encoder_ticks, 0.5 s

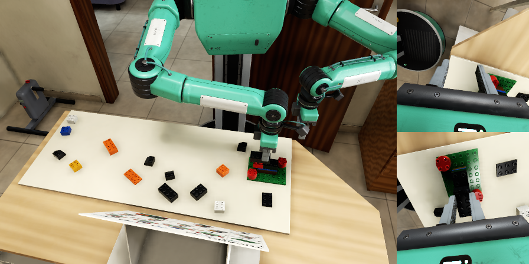R joints 84 8 -93 85 -96 86 -2, 569 73 103, 0 0 -100, 98 -18 0, 25. L joints 69 52 -79 126 75 -92 -21, 452 209 91, 1 0 -100, 100 -5 1, 52. Torso joints 662. Base. Camera 1188 -89 877, -68 -5 -73, -3 100 -5
3008,2138,991,3020,961,3023,2029,25,2830,2643,1144,3481,2902,1003,1813,52,662,0,0,2048

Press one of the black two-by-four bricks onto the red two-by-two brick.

3008,2143,990,3025,961,3023,2030,0,2830,2641,1144,3480,2902,1002,1814,52,662,0,0,2048
